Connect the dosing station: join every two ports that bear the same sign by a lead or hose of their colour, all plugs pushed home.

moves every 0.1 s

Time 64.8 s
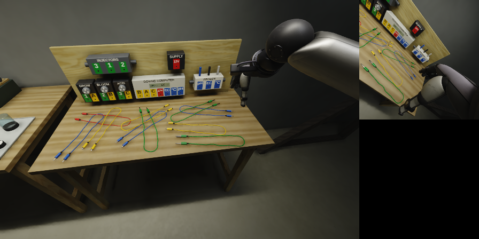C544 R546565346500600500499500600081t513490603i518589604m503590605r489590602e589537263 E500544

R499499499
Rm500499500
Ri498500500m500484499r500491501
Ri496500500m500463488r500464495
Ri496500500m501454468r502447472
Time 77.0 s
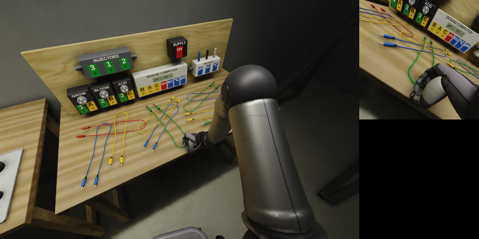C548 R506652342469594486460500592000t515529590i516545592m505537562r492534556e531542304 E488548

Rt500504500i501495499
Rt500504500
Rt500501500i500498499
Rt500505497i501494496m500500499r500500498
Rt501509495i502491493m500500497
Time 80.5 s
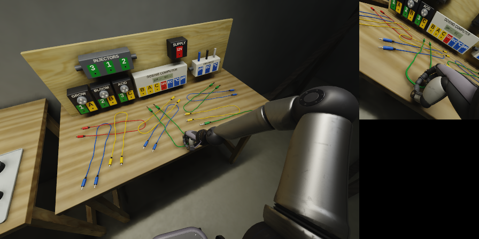C548 R506649341469594486460500592000t515531591i516543592m505538553r491536547e569550301 E488548

Re512511497
Re513511496
Re513511496
Re513512496
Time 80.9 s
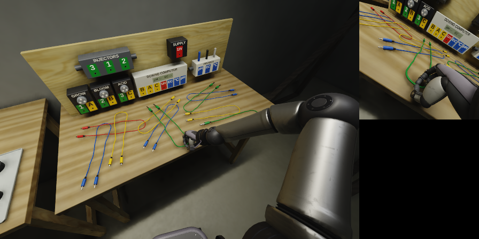C548 R506648341469594486460500592000t515531591i516543592m505538553r491536547e573554299 E488548

Re513513496
R498497501500500501500e512512496
R494487506499500503500e505501497
R489475512498501506500e494487499
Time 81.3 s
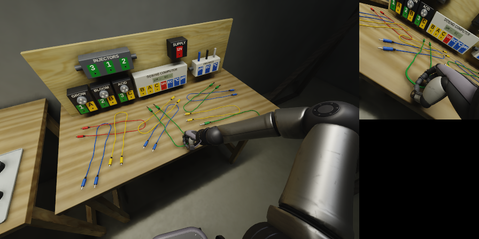C548 R506648342468594486460500592000t515531591i516543592m505538553r491536547e577557298 E488548

R485463517497503509500
R484457518496505510500
R486450515497510511500
R488444511497515511500
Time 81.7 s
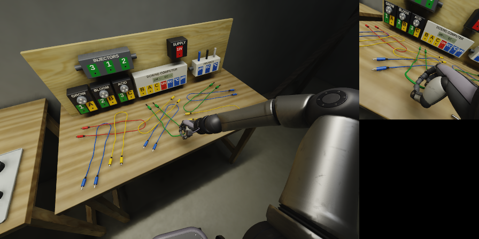C548 R501634348457589484465500594000t515531591i516543592m505538553r491536547e573548297 E488548

R491439506497519511500
R492435503498522511500
R493435501499525511500
R494435499499527511500e516485475
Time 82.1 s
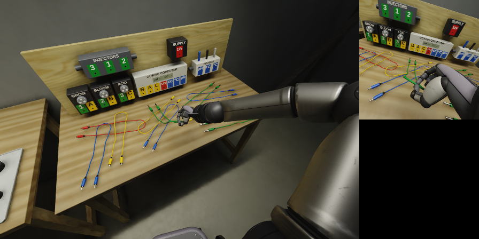C548 R497613350443582494489500599000t515531591i516543592m505538553r491536547e575538290 E488548

R496437498500529510500i501494496
R496439497501530509500i501494497
R496441497502532508500i501494496
R496442496503533508500t500506497i501493496e493482486
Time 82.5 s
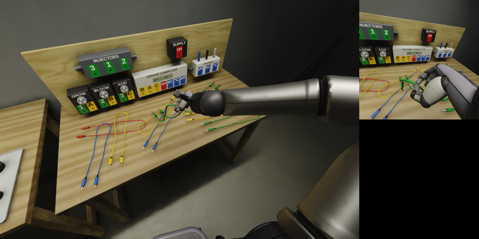C548 R496592350436575516524500597000t515530591i516543592m505538553r491536547e577533282 E488548

R496445496503531507500t501507496i502492495e487480488
R496450497503529506500t501508496i502491494e485483493
R497456499503525505500t501509495m500500499e483485497
R496461500503523504500t500506497i501493496r500500499e482486499
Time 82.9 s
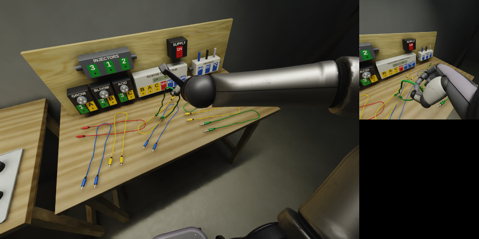C548 R495574351440569540556500583000t515531591i516543592m505538553r491536547e573527280 E488548

R496463500503521503500t500505498i501495497e482488500
R496464500503520503500e480489502
R496465500503519502500m500500501r500500501e479488501
R496468501502518502500
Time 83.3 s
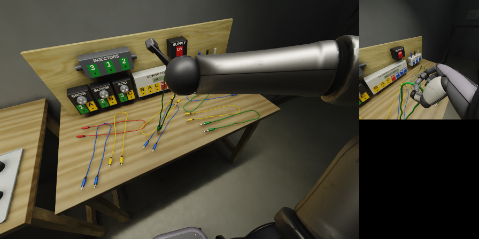C548 R495562351449566556574500567000t515530591i516543592m505538552r492536547e567523280 E488548

R497478500502513501500t500506497i501494496
Rt501507496i502493495
R499496499t501508496i502492495r500500499
Rt501509496i502491494
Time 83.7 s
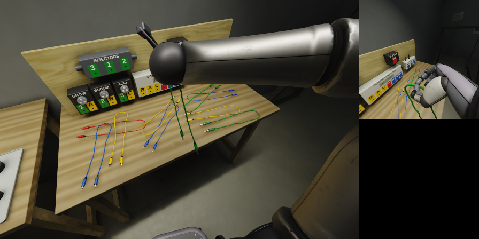C548 R495557352456564563581500558000t515531591i516543592m505538553r491536547e562521279 E488548

Rt501510495
Ri502490493
hold
Rm500500499
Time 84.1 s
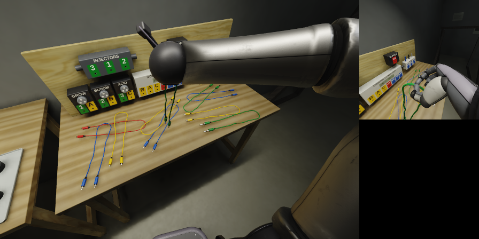C548 R495557352456564563581499558000t515531591i516543592m505538553r492536547e562521279 E488548

hold
hold
hold
hold
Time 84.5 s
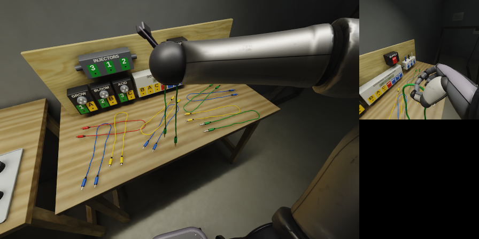C548 R495557352456564563581499558000t515531591i516543592m505538552r492536547e562521279 E488548

hold
hold
hold
hold
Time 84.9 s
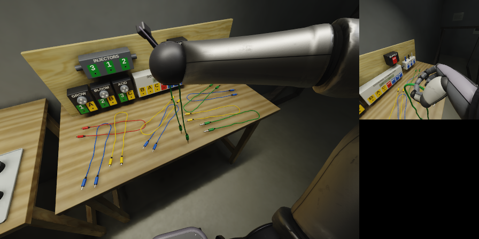C548 R495557352456564563581499558000t515531591i516543592m505538552r492536547e562521279 E488548

hold
hold
hold
hold
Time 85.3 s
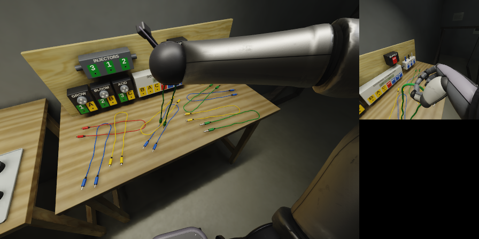C548 R495557352456564563581500558000t515531591i516543592m505538552r492536547e562521279 E488548

hold
hold
hold
hold
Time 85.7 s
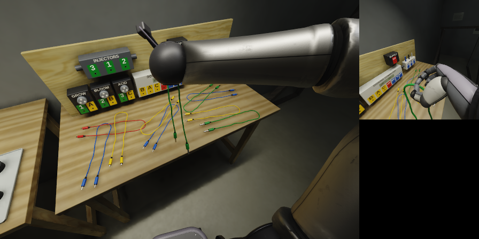C548 R495557352456564563581499558000t515531591i516543592m505538552r492536547e562521279 E488548

hold
hold
hold
hold
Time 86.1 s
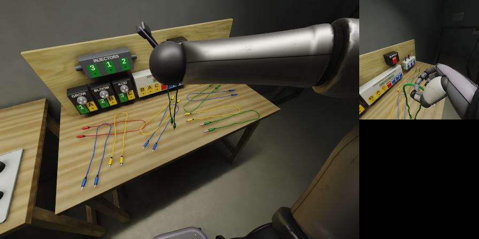C548 R495557352456564563581499558000t515531591i516543592m505538552r492536547e562521279 E488548

hold
hold
hold
hold
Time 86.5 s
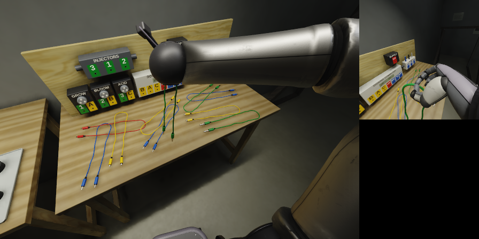C548 R495557352456564563581499558000t515531591i516543592m505538552r492536547e562521279 E488548

hold
hold
hold
hold
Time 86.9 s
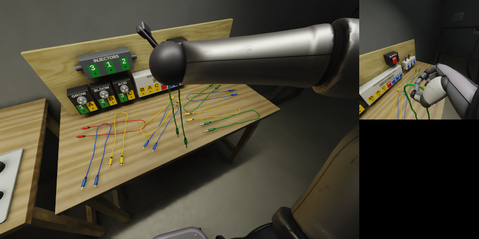C548 R495557352456564563581499558000t515531591i516543592m505538552r492536547e562521279 E488548

hold
hold
hold
hold
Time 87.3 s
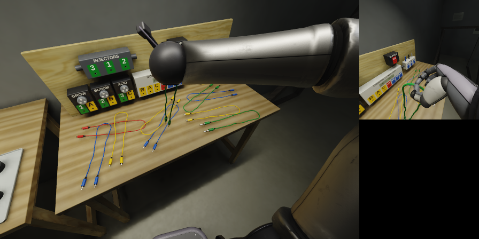C548 R495557352456564563581499558000t515531591i516543592m505538552r492536547e562521279 E488548

hold
hold
hold
hold
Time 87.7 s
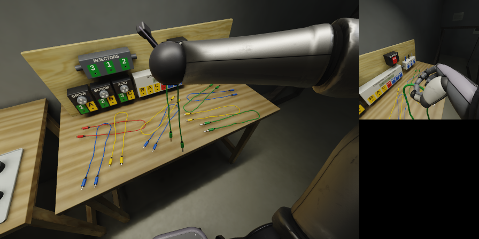C548 R495557352456564563581499558000t515531591i516543592m505538552r492536547e562521279 E488548

hold
hold
hold
hold
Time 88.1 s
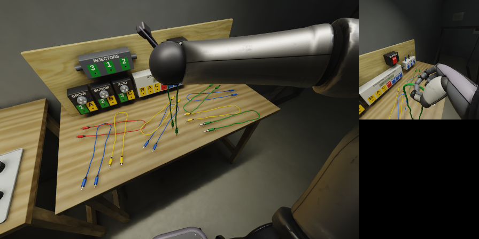C548 R495557352456564563581499558000t515531591i516543592m505538552r492536547e562521279 E488548

hold
hold
hold
hold
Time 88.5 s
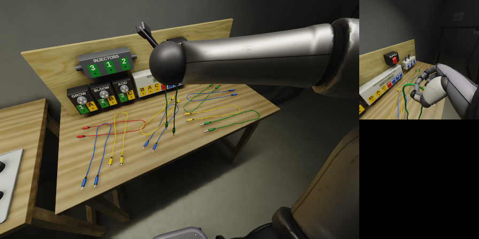C548 R495557352456564563581499558000t515531591i516543592m505538552r492536547e562521279 E488548

hold
hold
hold
hold
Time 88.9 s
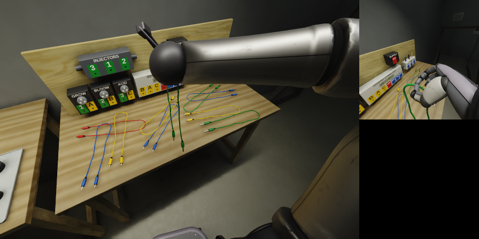C548 R495557352456564563581499558000t515531591i516543592m505538552r492536547e562521279 E488548

hold
hold
hold
hold
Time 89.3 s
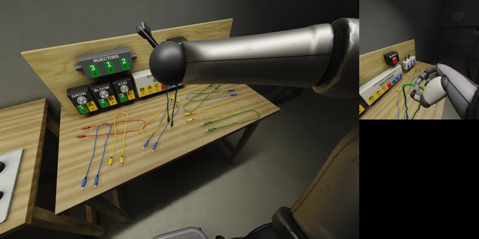C548 R495557352456564563581499558000t515531591i516543592m505538552r492536547e562521279 E488548

hold
hold
hold
hold
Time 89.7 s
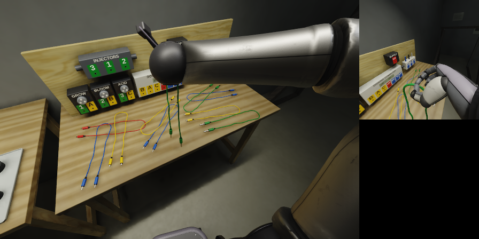C548 R495557352456564563581499558000t515531591i516543592m505538552r492536547e562521279 E488548

hold
hold
hold
hold
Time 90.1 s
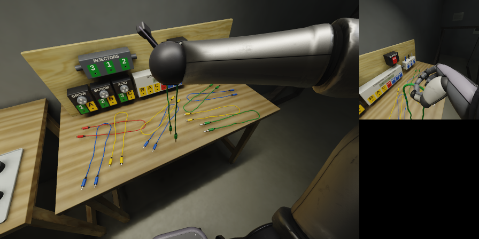C548 R495557352456564563581499558000t515531591i516543592m505538552r492536547e562521279 E488548

hold
hold
hold
hold
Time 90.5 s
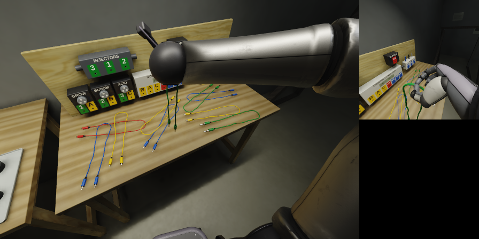C548 R495557352456564563581499558000t515531591i516543592m505538552r492536547e562521279 E488548

hold
hold
R498502501
R498505502
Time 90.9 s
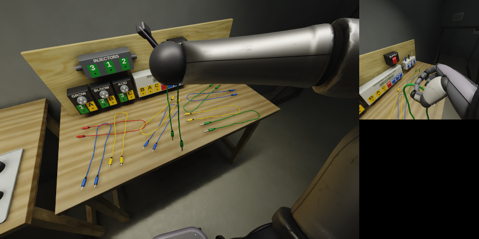C548 R495557352456564563581500558000t515531591i516543592m505538552r492536547e562521279 E488548

R497508503
R497509503499500500500
R498508503
R498506502t500507496i501492495
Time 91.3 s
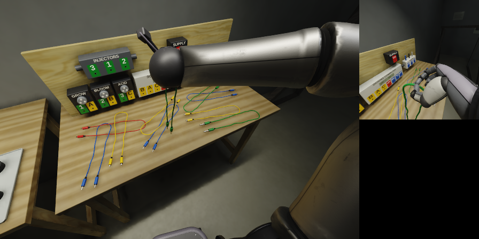C548 R494560353456565562581500558000t515531591i516543592m505538552r492536547e561521281 E488548

R499505501t500505498i501495497
R499505500m500500501
R499505500
R499505500r500500501
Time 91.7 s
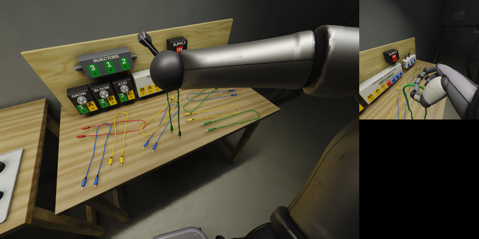C548 R494562353456565562581500558000t515531591i518543592m505538553r492536547e561521281 E488548

R499504500
R500504500500501500500
R500504499
R500505499
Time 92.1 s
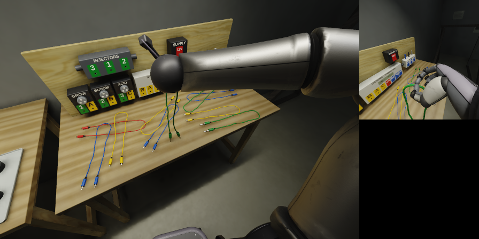C548 R494563354456565562582500558000t515531591i518543592m505538553r491536548e560522282 E488548

R499505500i499495496
R500505500
R504504502
R510504504500501500500
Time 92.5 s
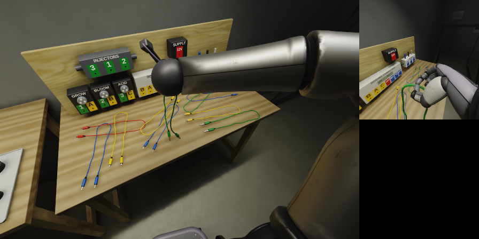C548 R495565354456565562582500558000t514531591i516543592m505538553r491536548e561522282 E488548

R519504507
R527504510
R532505512499501500500
R534507513499501499500
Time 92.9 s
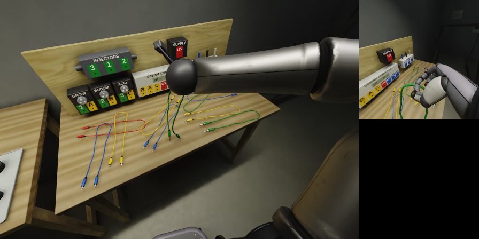C548 R503567357457565563582500557000t514531591i516543592m505538553r491536548e567525282 E488548

R535510514499502499500
R537513514499502499500
R539517515498501499500
R540520515498501498500
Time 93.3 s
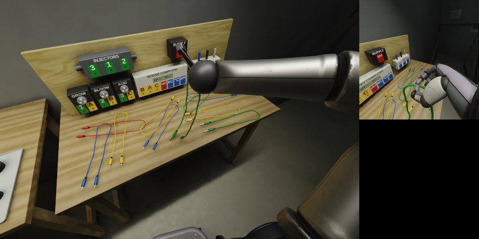C548 R515571362458566562583501555000t514531591i516543592m505538553r491536548e575529281 E488548

R541523515498501498500
R541524515498501498500
R540526515498501498500
R540529515497501498500
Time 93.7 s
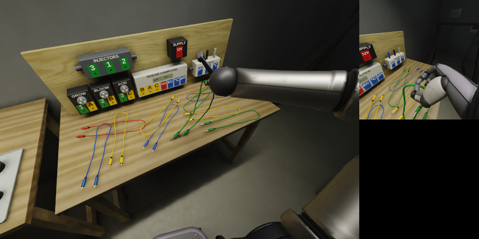C548 R529579368460569561584500555000t514531591i516543592m505538553r491536548e583536280 E488548

R539533515497501498500
R538536515496500497500e517525501
R537539514496500497500
R535541514496500497500
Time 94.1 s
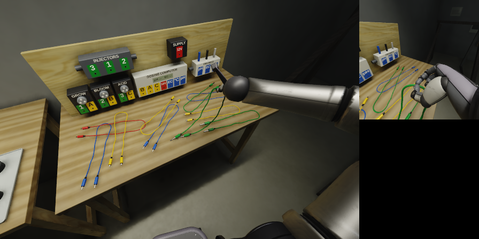C548 R543591373462572558584500554000t514531591i516543592m505538553r491536548e588544280 E488548

R534543513495500497500
R533543513495500496500
R532544513494500496500
R531544513494501496500
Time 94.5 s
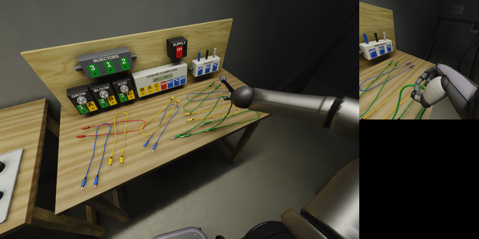C548 R554606377465577553584500555000t514531591i516543592m505538553r491536548e590550282 E488548

R530545512493501495500
R528544512493500495500
R526544511492500495500
R524544510492500495500
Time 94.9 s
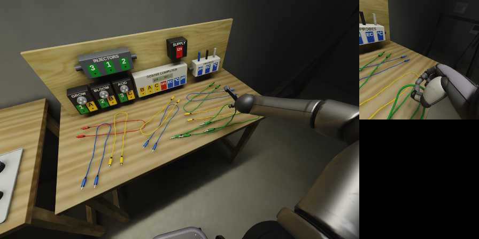C548 R564622382469583547584501554000t514531591i516543592m505538553r491536548e587553287 E488548

R523543509492500495500
R520541508493500495500
R517536507494500495500
R513530506495500496500
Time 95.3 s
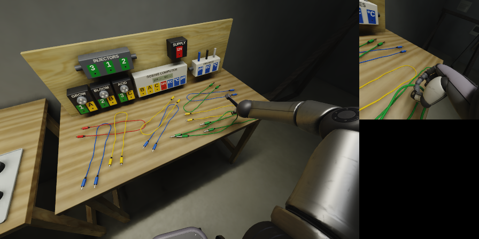C548 R571635384474588540584501554000t514531591i516543592m505538553r491536548e582557294 E488548

R509525504495500496500
R507523503495500497500
R506523503495500497500
R506522503496500497500
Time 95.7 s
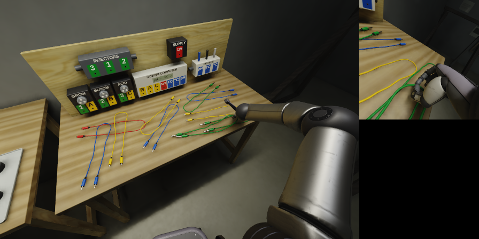C548 R575646386478592533584501554000t514531591i516543592m505538553r491536548e578561299 E488548

R504515502
R502507501
hold
hold
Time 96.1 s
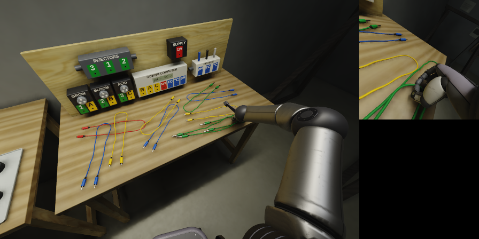C548 R576650387479593532584500554000t514531591i516543592m505538553r491536548e576564301 E488548

hold
hold
hold
Rt501501498i501499498m500500502r500499502
Rt500495500i499508499m500498504r500498505
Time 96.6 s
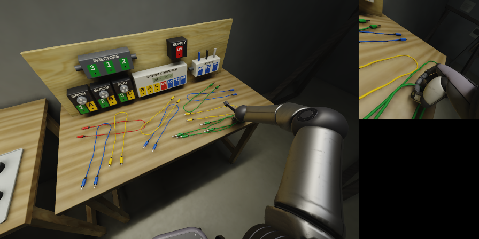C548 R577650387479593532584500554000t514530590i516544591m505538554r492535549e576564301 E488548

Rt500491501i498514500m500499505r500498506
Rt500490501i498514500r500499505
Rt500494500i499508500m500500502r500500503
Rm500500504r500500502
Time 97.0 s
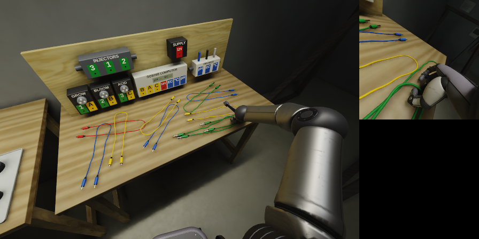C548 R577650387479593532584500554014t514521591i514558591m505537559r492534555e576564301 E488548

Rm500500504
hold
hold
R499498499
R499491499
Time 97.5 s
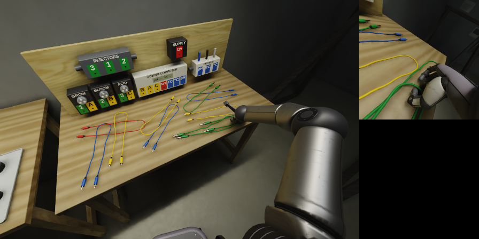C548 R577650387479593532584500554014t514521591i514558591m505537562r492534556e576564301 E488548

R499482499
R499475500501500501500e509490491
R498471502503500502500t500501500
R496465507507500505500i500499500
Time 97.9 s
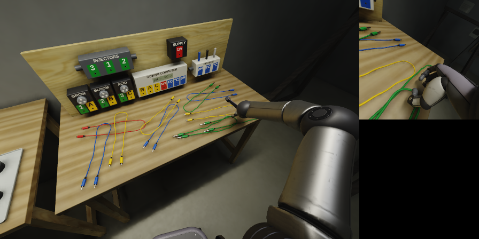C548 R576642387478592533584500554014t514521591i514558591m505537562r492534556e578560298 E488548

R494460510511500507500
R492460512513500508500
R493465510512500507500
R495476507
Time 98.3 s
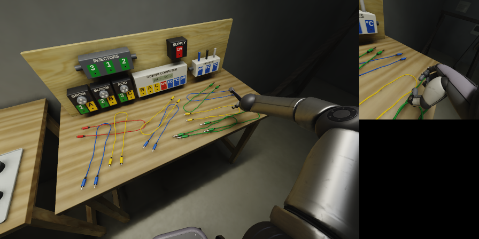C548 R574629391471584545584500554013t514522591i514558591m505537562r492534556e582557294 E488548

hold
R498495501501500501500
hold
R499499499
hold
R502497494
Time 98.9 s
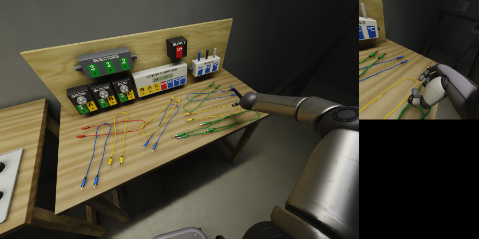C548 R574627392469583547584501554013t514522591i514558591m505537562r492534556e583557294 E488548

R507491486
R511487478
R513485474
R510488478
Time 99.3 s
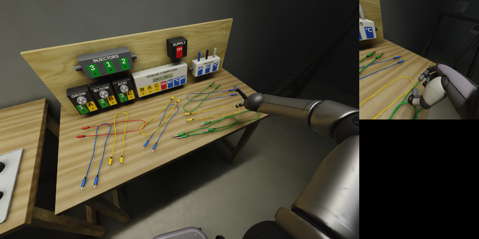C548 R577624387470583547584500554013t514522591i514558591m505537562r492534556e588555287 E488548

R505493486
hold
hold
hold
